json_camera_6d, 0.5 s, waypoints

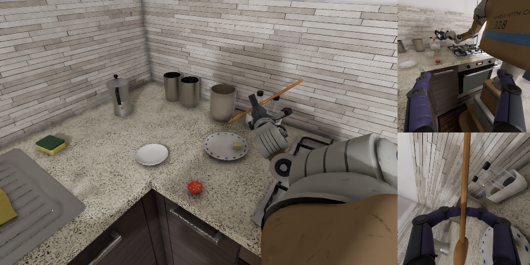R 199 -94 757, 6 -51 86, 46 78 43, 5, tips 0 -12 129, 0 10 130. L -310 267 235, 88 -16 46, 47 45 -76, 126, tips 0 75 146, 0 -74 147. Camera 565, 0 -82 -58
{"right": {"position": [0.199, -0.094, 0.757], "rotation": [0.885, -0.373, -0.279, 0.462, 0.778, 0.426], "gripper": 0.005, "thumb": [0.000, -0.012, 0.129], "index": [0.000, 0.010, 0.130]}, "left": {"position": [-0.310, 0.267, 0.235], "rotation": [0.086, -0.878, -0.471, 0.474, 0.452, -0.756], "gripper": 0.126, "thumb": [0.000, 0.075, 0.146], "index": [0.000, -0.074, 0.147]}}

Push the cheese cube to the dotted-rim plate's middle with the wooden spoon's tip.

{"right": {"position": [0.210, -0.058, 0.797], "rotation": [0.655, -0.607, -0.449, 0.748, 0.605, 0.273], "gripper": 0.000, "thumb": [0.000, -0.004, 0.125], "index": [0.000, -0.003, 0.122]}, "left": {"position": [-0.311, 0.267, 0.236], "rotation": [0.086, -0.877, -0.472, 0.474, 0.453, -0.755], "gripper": 0.126, "thumb": [0.000, 0.075, 0.146], "index": [0.000, -0.074, 0.147]}}
